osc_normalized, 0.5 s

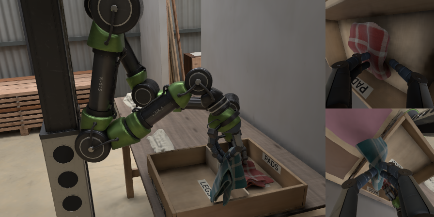R 340 -309 245, 7 7 -99, -70 71 0, 3, tips 0 -13 146, 12 7 148, -12 7 148. L 528 -63 49, 4 -56 -83, 7 83 -56, 42, tips 0 30 146, 12 -29 147, -12 -29 147. Base. Camera -14 -1011 685, 23 91 -35, 97 -26 -4

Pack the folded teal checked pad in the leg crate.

[0.000, 0.002, 0.001, 0.000, 0.000, 0.000, 1.00, 0.000, 0.000, 0.000, 0.000, 0.000, 0.000, 0.000, 0.000, 0.000, -0.002, 0.065, 0.220, 0.276, -0.074, -0.021, 0.33, 0.000, 0.000, 0.000, 0.000, 0.000, 0.000, 0.000, 0.000, 0.000, 0.000, 0.000, 0.000]
